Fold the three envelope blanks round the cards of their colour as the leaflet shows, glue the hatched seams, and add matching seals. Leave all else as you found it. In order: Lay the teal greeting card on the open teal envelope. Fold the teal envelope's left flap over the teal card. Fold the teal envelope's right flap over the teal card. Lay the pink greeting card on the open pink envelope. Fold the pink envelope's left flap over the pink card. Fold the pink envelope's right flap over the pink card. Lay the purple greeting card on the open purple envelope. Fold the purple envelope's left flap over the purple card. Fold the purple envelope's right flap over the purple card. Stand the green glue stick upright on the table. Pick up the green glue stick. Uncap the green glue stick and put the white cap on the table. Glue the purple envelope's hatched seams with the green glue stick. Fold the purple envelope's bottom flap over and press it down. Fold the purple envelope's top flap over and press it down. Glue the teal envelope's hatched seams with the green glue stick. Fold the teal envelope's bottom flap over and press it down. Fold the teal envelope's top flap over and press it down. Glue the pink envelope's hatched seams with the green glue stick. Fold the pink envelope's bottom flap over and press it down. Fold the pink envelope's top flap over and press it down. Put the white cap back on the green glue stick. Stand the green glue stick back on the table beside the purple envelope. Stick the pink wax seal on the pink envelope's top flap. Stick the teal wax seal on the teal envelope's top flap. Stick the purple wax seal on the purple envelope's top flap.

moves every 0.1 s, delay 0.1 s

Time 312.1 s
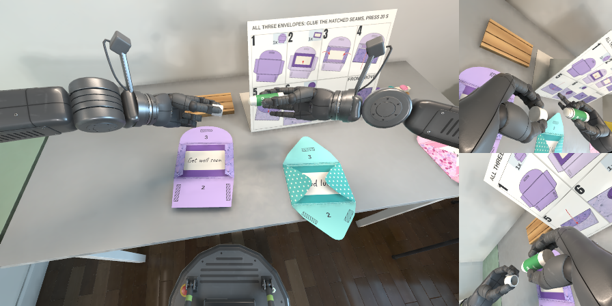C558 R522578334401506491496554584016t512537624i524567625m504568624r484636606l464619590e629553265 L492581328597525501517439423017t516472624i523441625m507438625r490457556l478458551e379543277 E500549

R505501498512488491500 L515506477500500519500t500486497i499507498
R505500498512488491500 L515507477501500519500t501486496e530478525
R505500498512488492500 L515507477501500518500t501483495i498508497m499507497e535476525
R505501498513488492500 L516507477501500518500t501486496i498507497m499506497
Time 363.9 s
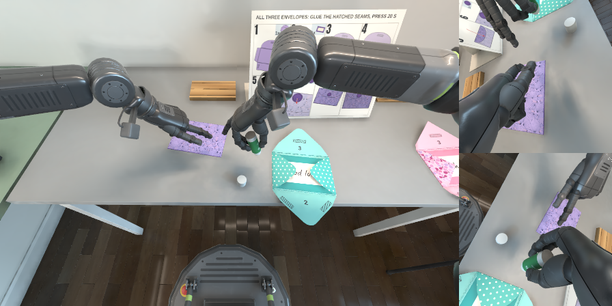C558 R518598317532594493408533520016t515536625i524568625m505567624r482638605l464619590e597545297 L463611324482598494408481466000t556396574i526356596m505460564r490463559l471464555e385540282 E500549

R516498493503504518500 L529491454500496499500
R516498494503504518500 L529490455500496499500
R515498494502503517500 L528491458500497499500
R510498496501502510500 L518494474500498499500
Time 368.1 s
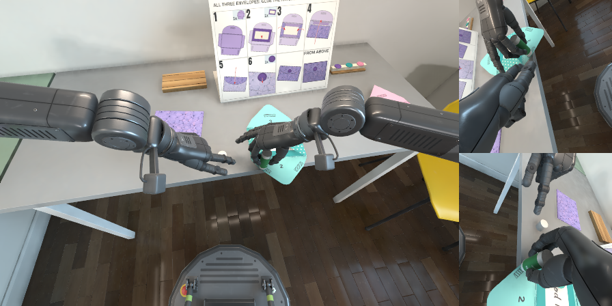C558 R526613313502600498404502527016t515536625i524568625m505567624r482638605l464619590e620560277 L478607301484599493410483460000t556396574i526356596m505460564r490463559l471464555e389535285 E500549

R509498490
R509498491
hold
R502498498
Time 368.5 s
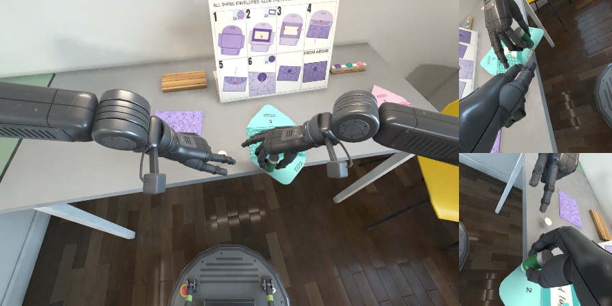C558 R530612310502600498404502527016t514536625i524568625m505567624r482638605l464619590e623559273 L478607301484599493410483460000t556396574i526356596m505460564r490463559l471464555e389535285 E500549

R500493499
R503489500
R518491501
R535496503e517493473
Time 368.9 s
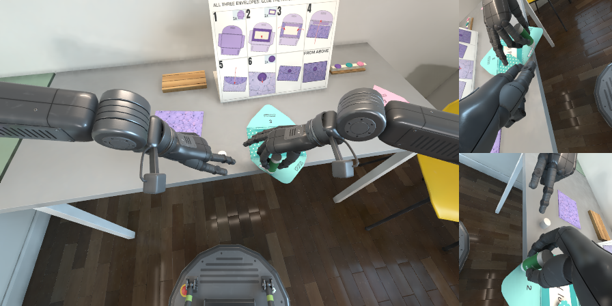C558 R531610309502600498404502527016t514536625i524568625m505567624r482638605l464619590e624558272 L478607301484599493410483460000t556396574i526356596m505460564r490463559l471464555e389535285 E500549

R545499504e519492467
R543500504
R525505501
R508509500
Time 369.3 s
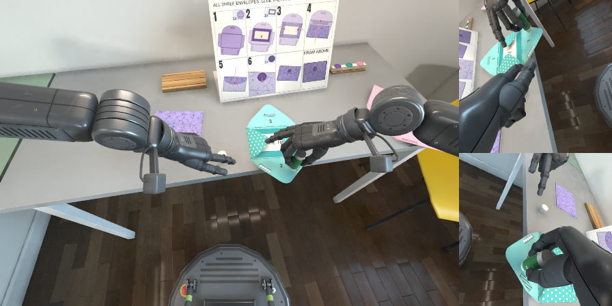C558 R548610311502600498404502527016t514536625i524568625m505567624r482638605l464619590e631556260 L478607301484599493410483460000t556396574i526356596m505460564r490463559l471464555e388535285 E500549

R499507499
R499502500
R503499503
R507499507
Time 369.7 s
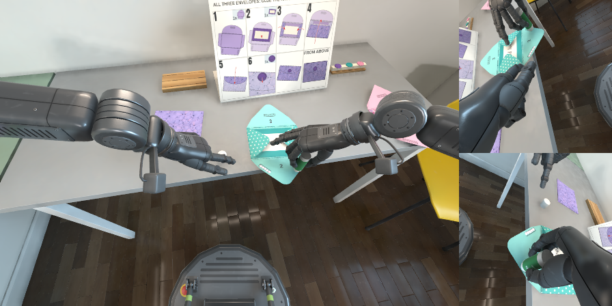C558 R550612311502600498404502527016t514536625i524568625m505567624r482638605l464619590e631556258 L478607301484599493410483460000t556396574i526356596m505460564r490463559l471464555e389535285 E500549

R508500509
R507500509
R507499509
R507499508
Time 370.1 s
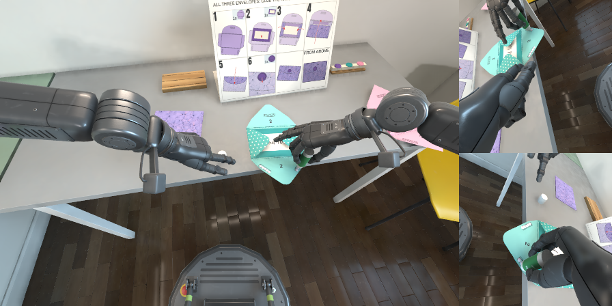C558 R553613315502600497404502527016t514536625i524568625m505567624r482638605l464619590e631557258 L478607301484599493410483460000t556396574i526356596m505460564r490463559l471464555e388535285 E500549

R504499504
R501498501
R500493499
R498488502
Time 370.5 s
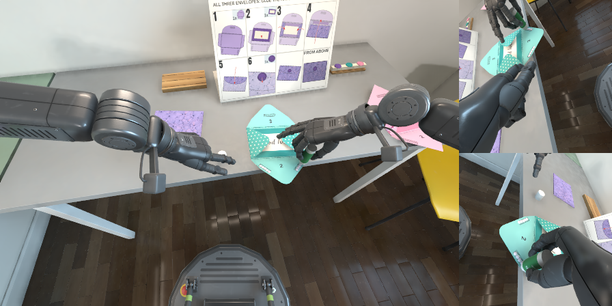C558 R555613318502600497404502527016t514536625i524568625m505567624r482638605l464619590e631557259 L478607301484599493410483460000t556396574i526356596m505460564r490463559l471464555e388535285 E500549

R489486516
R479488531
R476492540e477500541
R477496542e475500539
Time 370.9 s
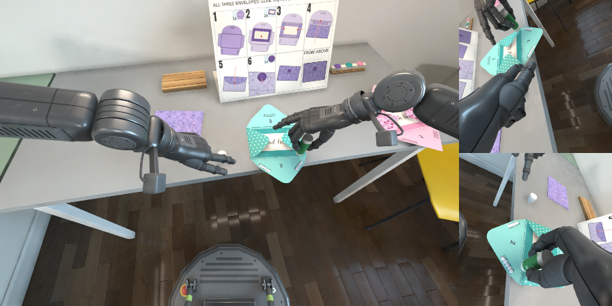C558 R551608325502600497404502527016t514536625i524568625m505567624r482638605l464619590e627557266 L478607301484599493410483460000t556396574i526356596m505460564r490463559l471464555e388535285 E500549

R477497542e472501537
R478498541e471502534
R478499541
R479502541
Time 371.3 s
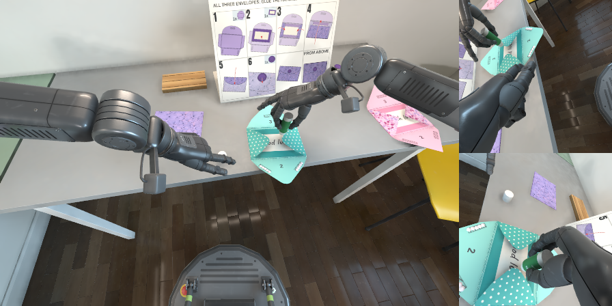C558 R542607343502600497404502527016t514536625i524568625m505567624r482638605l464619590e616557282 L478607301484599493410483460000t556396574i526356596m505460564r490463559l471464555e389535285 E500549

R481502542
R484503540
R490502524
R497500508
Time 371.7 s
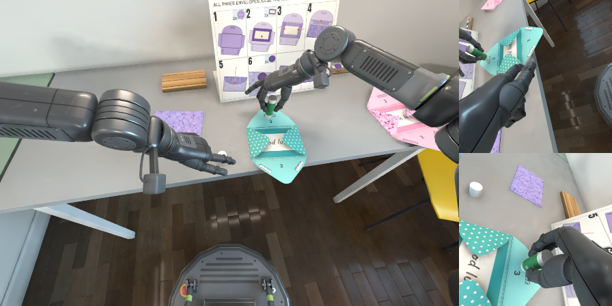C558 R533609361502600497404503527016t514536625i524568625m505567624r482638605l464619590e600559295 L478607301484599493410483460000t556396574i526356596m505460564r490463559l471464555e389535285 E500549

hold
hold
R501506498
R500512498501501500500
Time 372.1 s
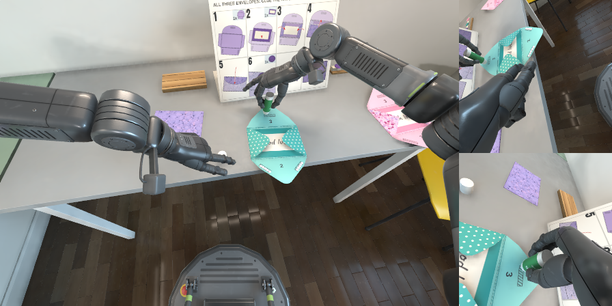C558 R533609363502600497404502527016t514536625i524568625m505567624r482638605l464619590e598559296 L478607301484599493410483460000t556396574i526356596m505460564r490463559l471464555e389535285 E500549

R500509499
R502502499e500498500
R506499499
R511498500
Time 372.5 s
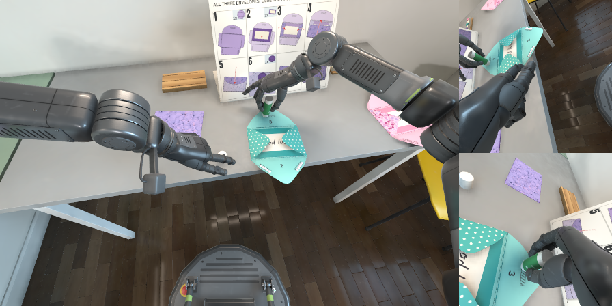C558 R533613363502600498404502528016t514536625i524568625m505567624r482638605l464619590e599561296 L478607301484599493410483460000t556396574i526356596m505460564r490463559l471464555e389535285 E500549

R513499500
R513499500
R513499499
R513499500
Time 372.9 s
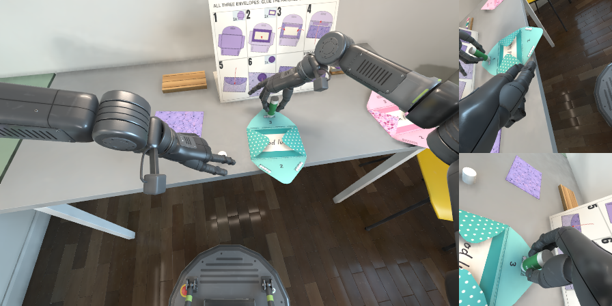C558 R538613364502600498404502528016t514536625i524568625m505567624r482638605l464619590e601561294 L478607301484599493410483460000t556396574i526356596m505460564r490463559l471464555e389535285 E500549

R508498500
R502497499 L503500498
R500493499 L519505494
R501488498500499499500 L536511489
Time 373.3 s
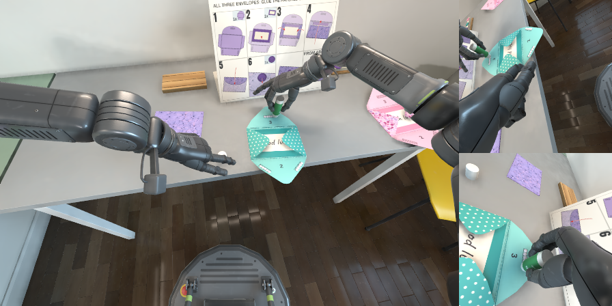C558 R541613364502600498404502528016t514536625i524568625m505567624r482638605l464619590e602561293 L479607301484599493410483459000t556396574i526356596m505460564r490463559l471464555e389535285 E500549

R509487493500497493500 L545514487
R518488487499494487500 L547514487
R522489483498493484500 L547514486e553510528
R522490483498493483500 L542513487e548510522
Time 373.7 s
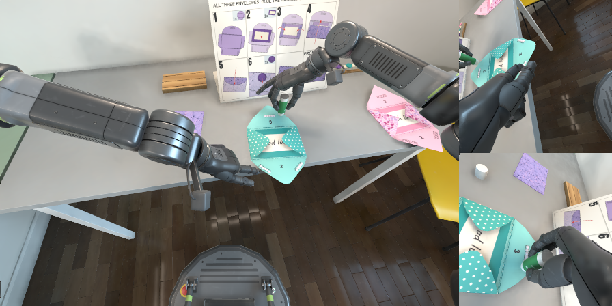C558 R546608361512599498404512524016t514536625i524568625m505567624r482638605l464619590e603557293 L496613296484598493410482460000t556396574i526356596m505460564r490463559l471464555e407539299 E500549

R522491483499492483500e503483500 L525508491
R522494483499492483500e503484499 L509502497
R521495483498493483500
R521499483498493483500 L498499499
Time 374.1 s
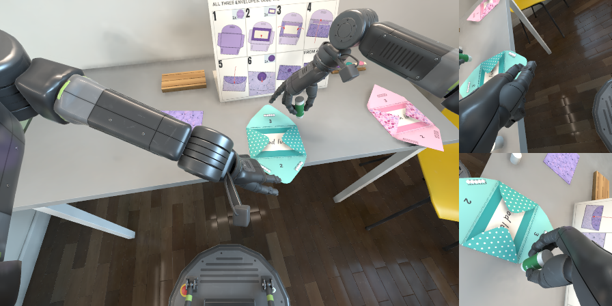C558 R556605354536593499407536512016t514536625i524568625m505567624r482638605l464619590e605549291 L508616292484598493410482459000t556396574i526356596m505460564r490463559l471464555e420541304 E500549

R521502484498493483500
R522503483498492483500
R522503483499492484500
R520504484499493485500
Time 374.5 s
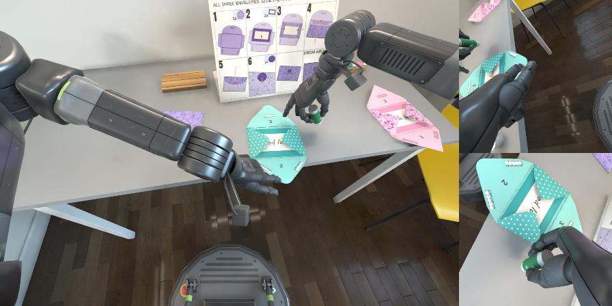C558 R567605347558581502419558501016t514536625i524568625m505567624r482638605l464619590e607547290 L508617293484598493410483460000t556396574i526356596m505460564r490463559l471464555e420541305 E500549

R512502490499496490500
R504499496
hold
hold
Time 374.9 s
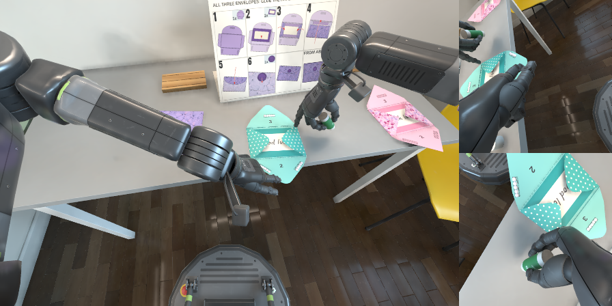C558 R574606343569572505428569496016t514536625i524568625m505567624r482638605l464619590e609546289 L508617293484598493410483460000t556396574i526356596m505460564r490463559l471464555e420541305 E500549

hold
hold
R498499499 L499499499
R497499499 L498499499
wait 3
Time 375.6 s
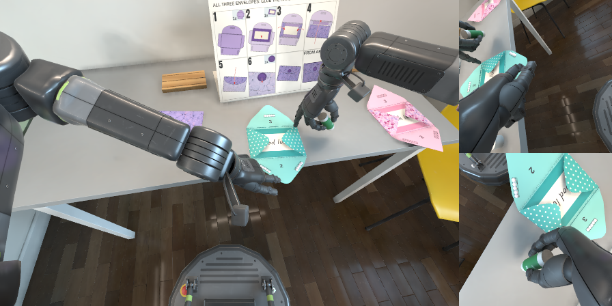C558 R573606343569572505428569496016t514536625i524568625m505567624r482638605l464619590e608546289 L508617293484598493410483460000t556396574i526356596m505460564r490463559l471464555e420541304 E500549

R499506500 L499504498498501503500
R499513501 L498510498497501505500
R500511500 L499515499
L500515501
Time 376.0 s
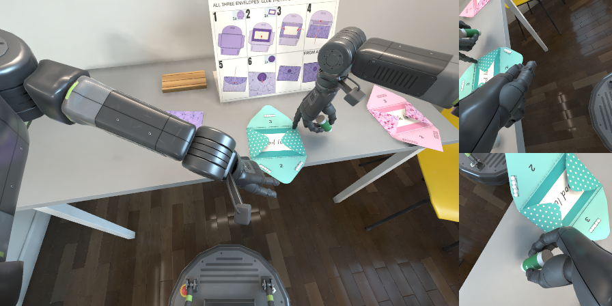C558 R573610344569572505428569496016t514536625i524568625m505567624r484637605l464619590e608548290 L507620292480597491411478461000t556396574i526356596m505460564r490463559l471464555e422542305 E500549

R500502499499500499500t503520493 L503510503
Rr499501499 L505502506500500500500
Rt502520493 L506499507
L505498506
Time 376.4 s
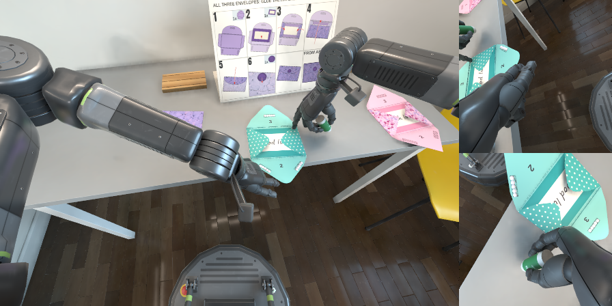C558 R573610344568573505427568496016t515536625i524568625m505567624r484637606l464619590e608548290 L509623294479597491411477461000t556396574i526356596m505460564r490463559l471464555e424545306 E500549

L503499503
Rt501520493r498502498 L501498502
L500494501
L499488503
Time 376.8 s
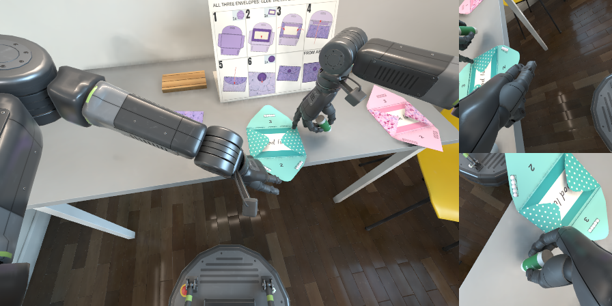C558 R573610344568573505427568496016t514536625i524568625m505568624r483637606l464619590e608548290 L510623296479597490411477461000t556396574i526356596m505460564r490463559l471464555e425545307 E500549

L499482506i500501501
L500477510
L500475519e497482497
Re497497503 L499477528e496484496
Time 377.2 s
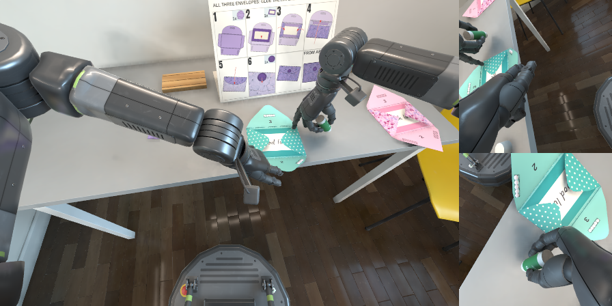C558 R573610344568573505427568496016t514536625i524568625m505568624r483637606l464619590e608548290 L511615299479597491411477461000t556396574i526357597m505460564r490463559l471464555e424540306 E500549

L499485536
L498496540
Rt503520493 L495510539
L493517535
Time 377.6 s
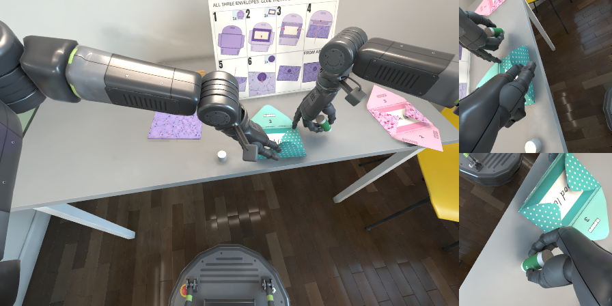C558 R573610344568573505427568496016t514536625i524568625m505568624r483637605l464619590e608547290 L510611315479597490411477461000t556396574i527357597m505460564r490463559l471464555e422537305 E500549

L493523527
L495524518e503513502
L497520510
R500500496 L499514504
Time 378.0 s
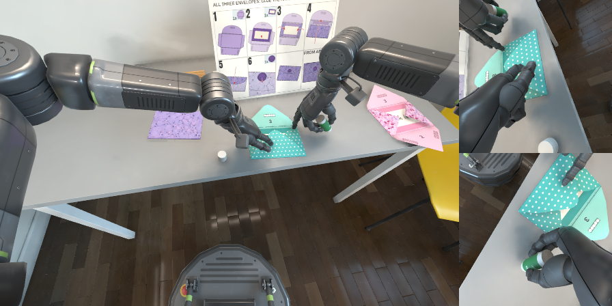C558 R573610344568573505427568496016t514536625i524568625m505568624r483637605l464619590e608547289 L508621326479597490411477461000t556396574i527357597m505460564r490463559l471464555e423544306 E500549

R498495486 L499507500
R495490474
R493490464t503520493
R493496460 L499498499
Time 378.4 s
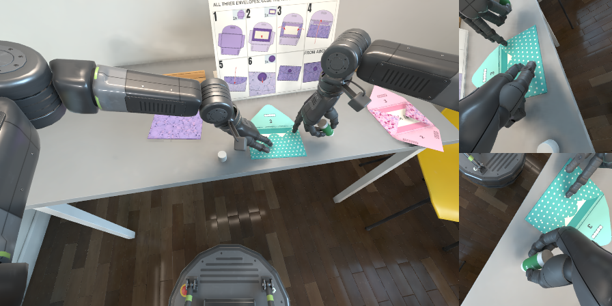C558 R572607336569572505428569495016t514536625i524568625m505568624r481639604l464619590e611546287 L508623327481598491410479461000t556396574i527356596m505460564r490463559l471464555e423546306 E500549

R495504469 L498484505
R497509480t502520493 L497471514500501502500i500502502
R498506490 L496477528500503501500
R498502496 L495491540500504500500
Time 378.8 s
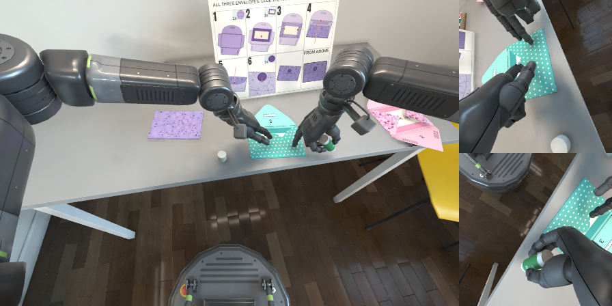C558 R570609325569572505428569496016t515536625i524568625m505568624r481638604l464619590e615547283 L507616331479597491410477462000t556396574i527358598m505460564r490463559l471464555e422544306 E500549

Rt503520493 L493499545500504500500
L493500547500504500500e517511504
Rt502520493 L493500546500504500500e522511505
L493499547501504500500e527513505
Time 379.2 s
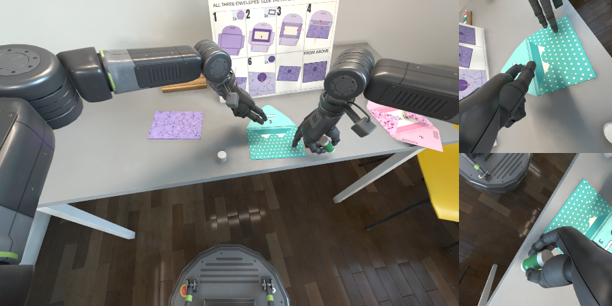C558 R570610325568573505427568496016t515536625i524568625m505567624r481638605l464619590e616547282 L505616351479597492408477468000t556396574i527358598m505460564r490463559l471464555e427548307 E500549

L493500545501504500500e532513504
R500501498499499498500t501520493 L494499543501504500500
L495499528501503500500
hold
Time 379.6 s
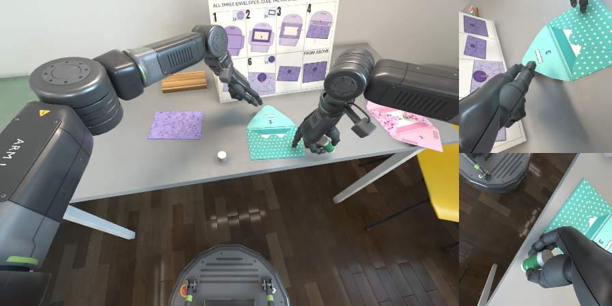C558 R570610325568573506427569496016t514536625i524568625m505568624r480638605l464619590e616547282 L502616370478597493406477473000t556396574i527358598m505460564r490463559l471464555e441554308 E500549

R499501499
hold
L499500500
L500506501501500498500
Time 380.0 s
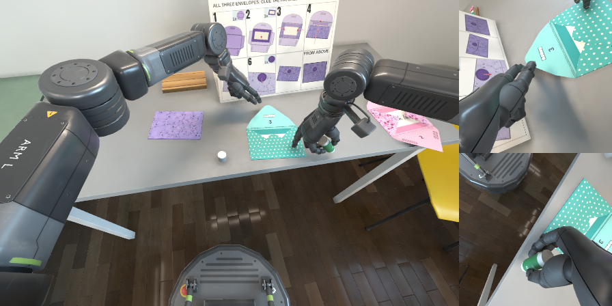C558 R570610325568573505427569496016t514536625i524568625m505568624r480638605l464619590e616547282 L502616371478597493406477474000t556396574i527358598m505460564r490463559l471464555e443554309 E500549

L501514501502500496500
L500517500502499497500
L501517499
L503510496
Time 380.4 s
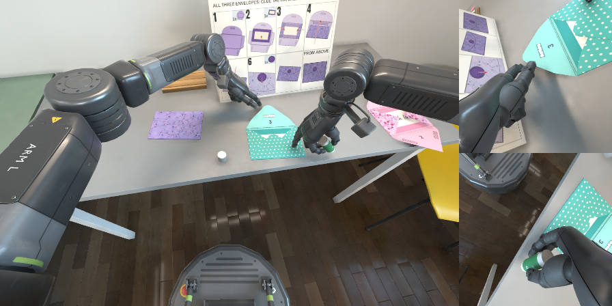C558 R570610325568573505427569496016t514536625i524568625m505568624r480638605l464619590e616547282 L503622372482598495406481473000t556396574i527358598m505460564r490463559l471464555e443558308 E500549

L505503493
L506499493
L506499493
L504499495
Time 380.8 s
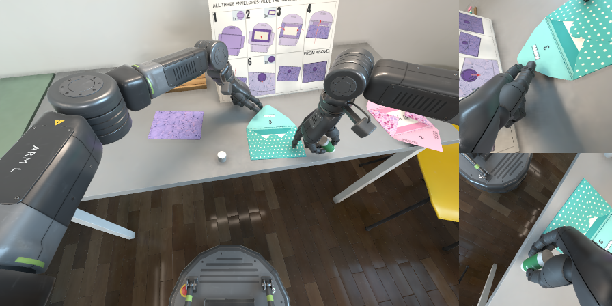C558 R570610325568573505427569496016t514536625i524568625m505568624r480638605l464619590e616547282 L505624370482598495406481473000t556396574i526358598m505460564r490463559l471464555e442559308 E500549

hold
L501495497
L501489495
L501482493
